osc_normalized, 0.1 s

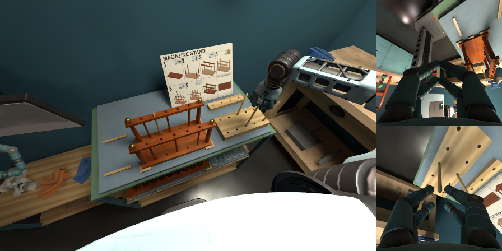R 439 -451 1001, 11 -18 -98, 83 56 -1, 18, tips 19 -17 131, 19 17 131, -19 17 131, -19 -17 131. L 346 382 1104, -30 -53 -79, 87 -50 0, 0, tips 19 8 130, 19 -5 131, -19 -7 130, -19 6 130. Base. Head -16 57. Camera 120 -20 1473, 53 -15 -84, -28 -96 0

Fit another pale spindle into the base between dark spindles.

[0.007, 0.002, 0.002, 0.000, 0.000, 0.000, 0.79, 0.000, 0.043, 0.000, 0.000, -0.041, 0.000, 0.000, -0.029, 0.000, 0.000, 0.022, 0.006, 0.000, 0.000, 0.000, 0.000, 0.000, 0.000, 1.00, 0.000, 0.000, 0.000, 0.000, 0.000, 0.000, 0.000, 0.000, 0.000, 0.000, 0.000, 0.000, 0.000, 0.000, 0.000, 0.000, 0.000]
